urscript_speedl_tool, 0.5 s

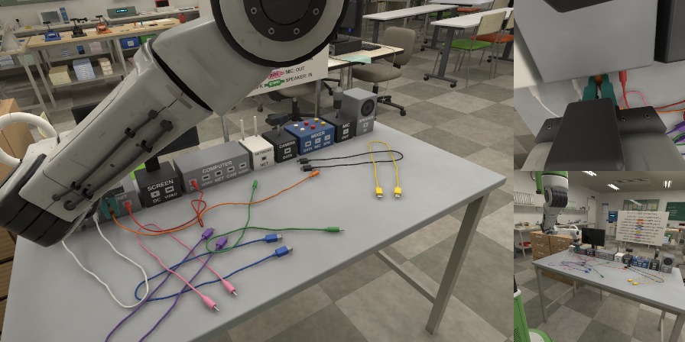R -426 522 680, -10 98 19, 88 -1 47, 12. Base. Camera 1371, -4 53 85, 100 7 0

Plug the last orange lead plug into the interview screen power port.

speedl(in_tool([-0.008, 0.001, -0.001, 0.00, -0.01, 0.00]), a=5)
rq_move(191)
set_base([0.000, 0.000, 0.000])
